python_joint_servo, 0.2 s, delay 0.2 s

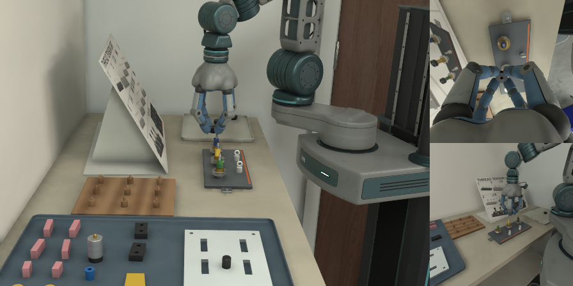R joints 55 -69 -9 130 0 59 -95, 405 -70 106, 0 0 -100, -34 94 0, 19, tips 0 -18 157, 19 0 157, 0 20 157, -19 0 157. Torso joints 549. Base. Camera 872 1170 504, -34 -89 -32, -94 34 4
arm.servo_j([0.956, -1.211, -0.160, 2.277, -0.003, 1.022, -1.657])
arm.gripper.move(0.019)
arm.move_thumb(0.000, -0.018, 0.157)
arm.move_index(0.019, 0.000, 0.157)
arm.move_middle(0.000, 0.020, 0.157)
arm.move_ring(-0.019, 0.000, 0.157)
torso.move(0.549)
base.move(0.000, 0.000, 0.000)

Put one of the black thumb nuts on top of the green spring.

arm.servo_j([0.854, -1.303, -0.119, 2.215, 0.002, 1.037, -2.186])
arm.gripper.move(0.005)
arm.move_thumb(0.000, -0.010, 0.153)
arm.move_index(0.005, 0.000, 0.150)
arm.move_middle(0.000, 0.007, 0.151)
arm.move_ring(-0.005, 0.000, 0.150)
